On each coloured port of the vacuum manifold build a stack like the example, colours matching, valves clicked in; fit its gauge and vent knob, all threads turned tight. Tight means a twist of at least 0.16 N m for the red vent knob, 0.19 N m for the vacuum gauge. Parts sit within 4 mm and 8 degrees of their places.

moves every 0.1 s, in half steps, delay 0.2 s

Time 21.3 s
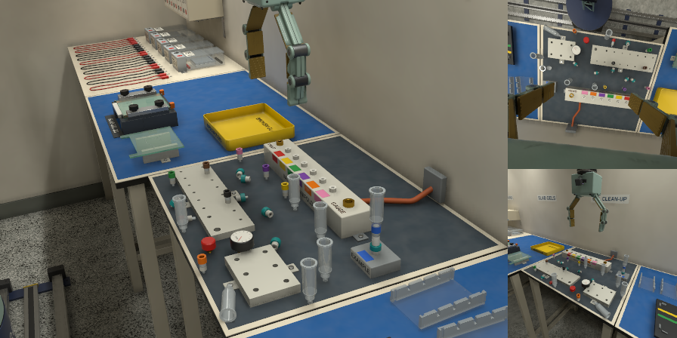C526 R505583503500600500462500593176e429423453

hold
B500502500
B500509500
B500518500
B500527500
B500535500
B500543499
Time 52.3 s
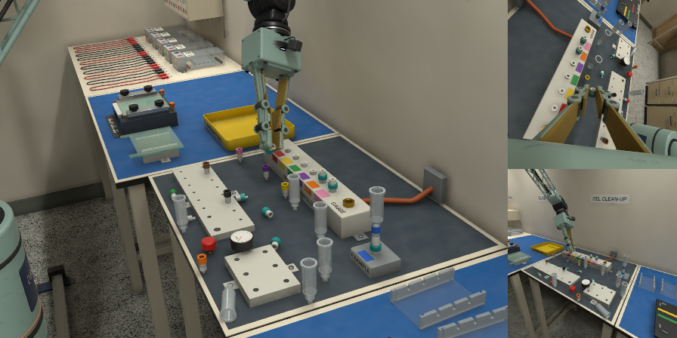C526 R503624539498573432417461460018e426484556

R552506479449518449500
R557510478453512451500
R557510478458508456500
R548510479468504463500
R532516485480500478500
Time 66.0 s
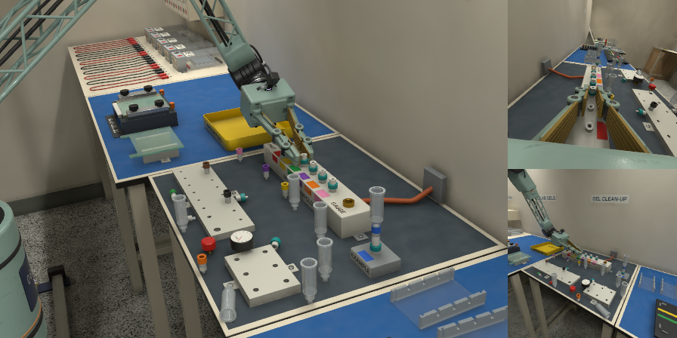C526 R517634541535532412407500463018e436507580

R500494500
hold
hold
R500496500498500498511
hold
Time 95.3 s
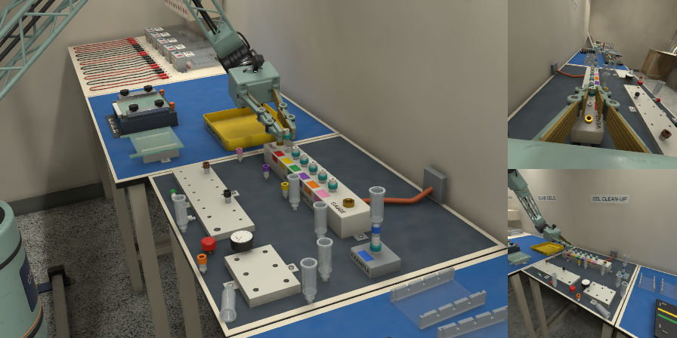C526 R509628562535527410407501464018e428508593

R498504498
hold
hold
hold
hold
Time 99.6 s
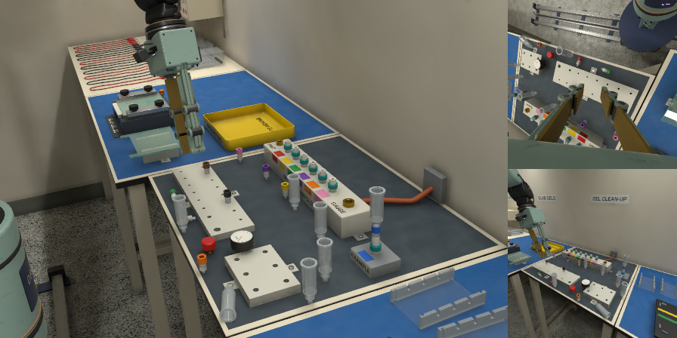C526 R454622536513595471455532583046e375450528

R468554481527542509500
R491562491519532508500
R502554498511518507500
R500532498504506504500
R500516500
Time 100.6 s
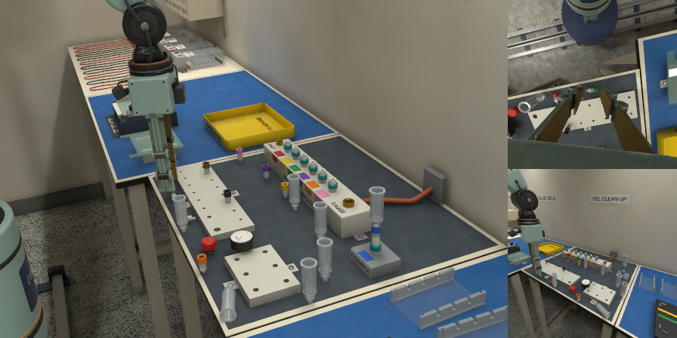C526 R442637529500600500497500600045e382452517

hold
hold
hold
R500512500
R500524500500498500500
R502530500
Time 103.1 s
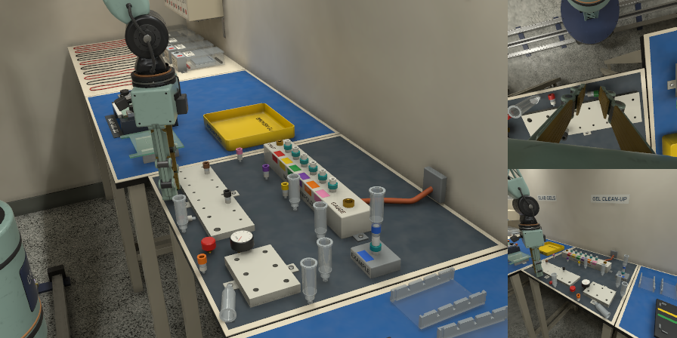C526 R444640530501600500495500600036e387453518

R614488544500432500500
R620504546500428500500
R610514541500434498500
R589530533502452496500
R564538524502472496500
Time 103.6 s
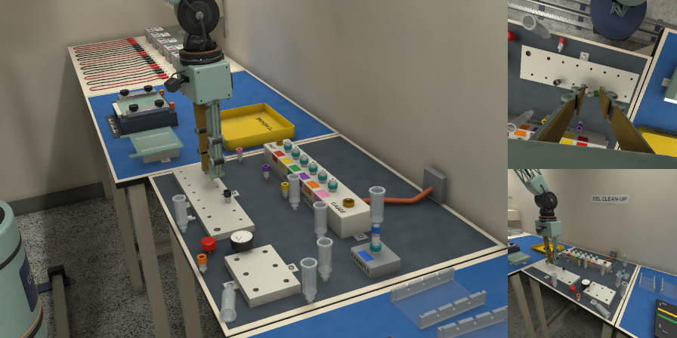C526 R472636540498600499443500582036e403461524

R537538514503486494500
R514534505
R500520500
R500510500
R500502500
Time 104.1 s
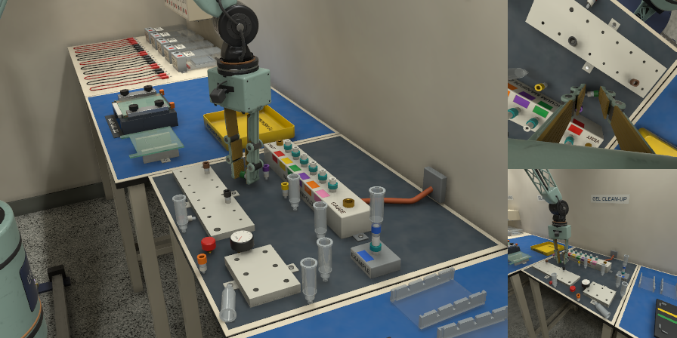C526 R484645544499600500428500569036e414468527

hold
hold
hold
R500500500500500500511
hold
hold
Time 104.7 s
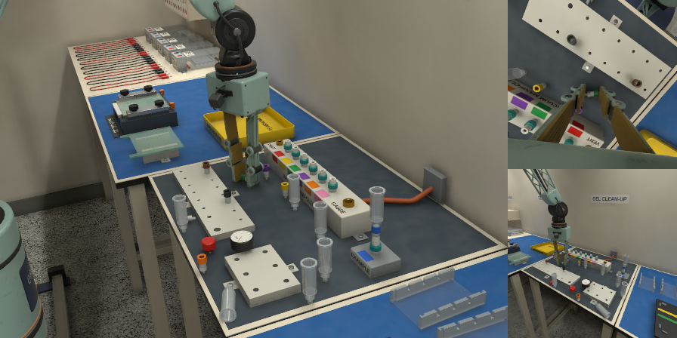C526 R484646544500600500428500569036e414468527

hold
hold
hold
R500490500500502500481
R500472500
R498450500498516500500
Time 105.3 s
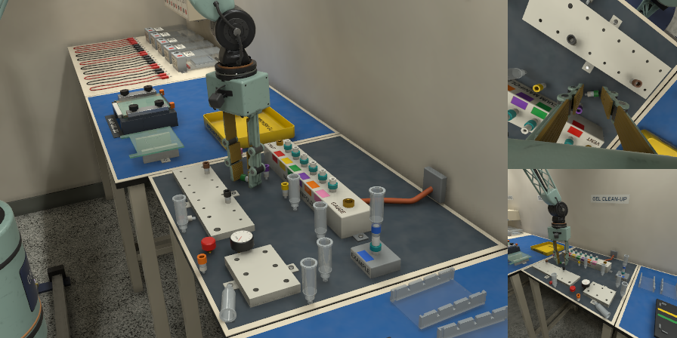C526 R484646544500600500428500569047e413467527

R500434502498540498500
R500428504498560496500
R500430502498570496500
R502440504500572496500
R502452504500572496500
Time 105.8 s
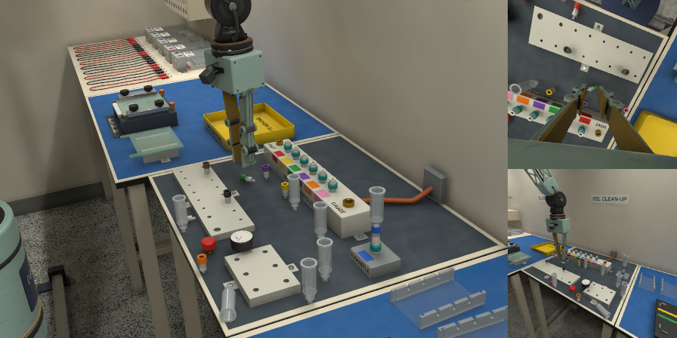C526 R484630545503600499456502590028e401460525

R501476506501570494500
R501518506501570494500
R502552504503566494500
R504566502503556494500
R500556502503542494500
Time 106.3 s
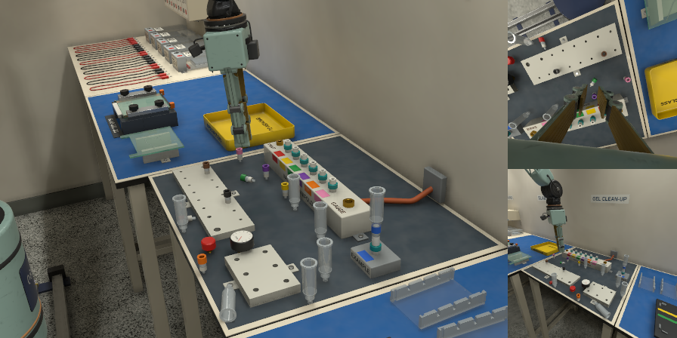C526 R484625546507600496523502597028e398459526

R500544502500524496500
R500532500500510498500
R500516500
R502506498
R500500500500500500500
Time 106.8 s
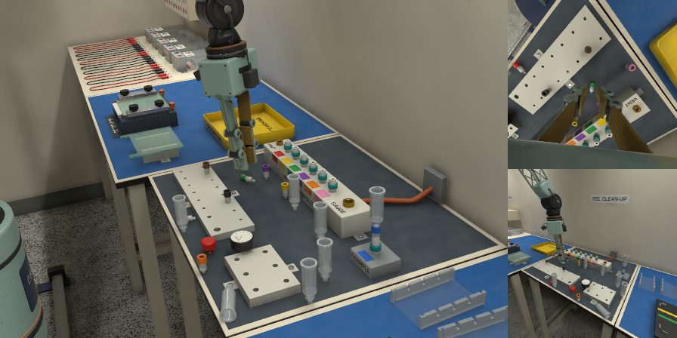C526 R485637546508600495548500588028e405463529

hold
hold
hold
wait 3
R500512498
R500522496502500500500
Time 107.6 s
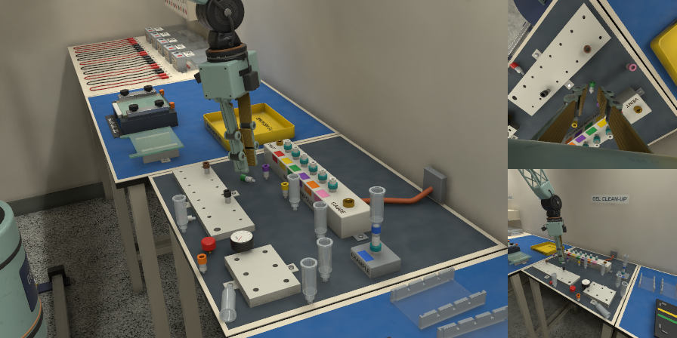C526 R485638546508600495549500587028e405463529

R503528494
R502526496
R502524500
R502518500
R502508500500500500500
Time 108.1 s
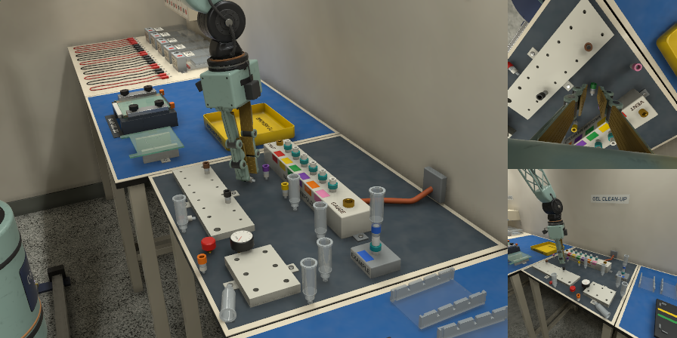C526 R485644545508600496549500587028e410466529

R500504500
hold
R500500500500500500484
hold
hold
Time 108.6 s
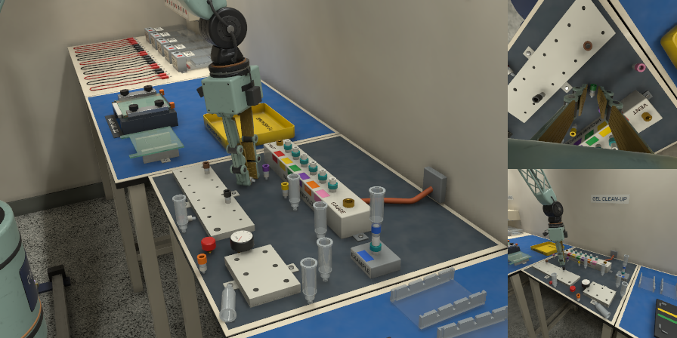C526 R485646545508600496549500587028e411466530

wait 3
R500500500500500500496
hold
hold
R500482500498498500500
R502464500494492499500
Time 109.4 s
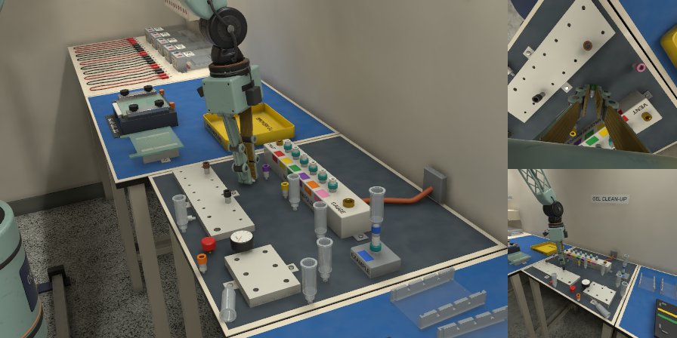C526 R485646545508600496549500587015e411466530

R504452500484474498500
R506452503472456497500
R506452505462444498500
R508452505454438499500
R512456503451438505500
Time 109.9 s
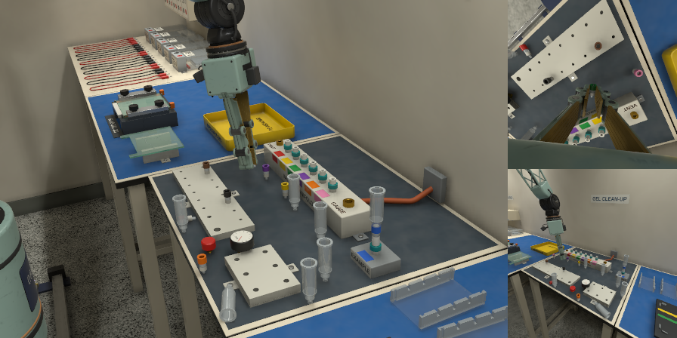C526 R486634546513598482520515597015e403462534

R514462503449438509500
R518468502448440513500
R520470500446442517500
R524476498446444521500
R528482499443448522500
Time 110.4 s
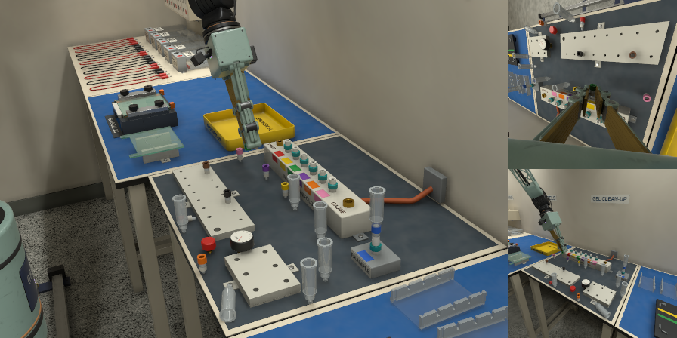C526 R490624546523584451463554576015e402465548

R530486497443450526500
R535490495443452530500
R537496494440456534500
R539500494440460536500
R539502492438464538500
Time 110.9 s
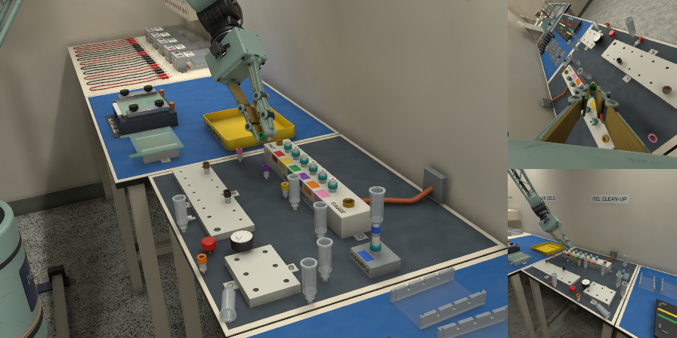C526 R499620545530561427422560518015e412477564

R541504490438468540500
R545506492440472540500
R547506491444476539500
R545506490450482533500
R539506490459486528500
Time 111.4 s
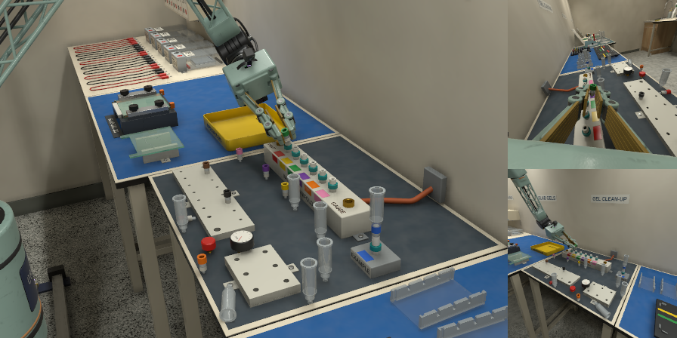C526 R509620543534534412407526474015e424493576

R527516493474492518500
R515524495487496507500
R506518499
R502508500
hold
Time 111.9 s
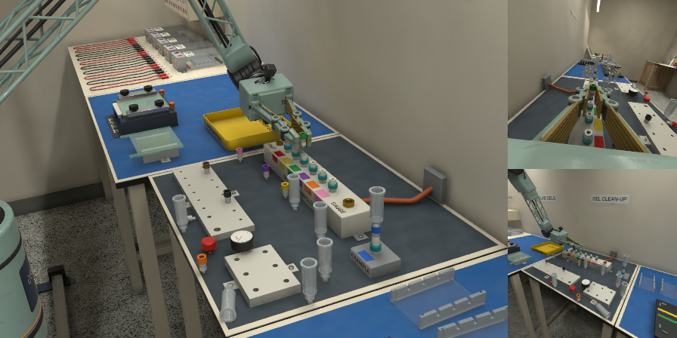C526 R517624541536517408407500463015e436509583

hold
hold
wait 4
R500502500
R500506500500498502500
R500510500
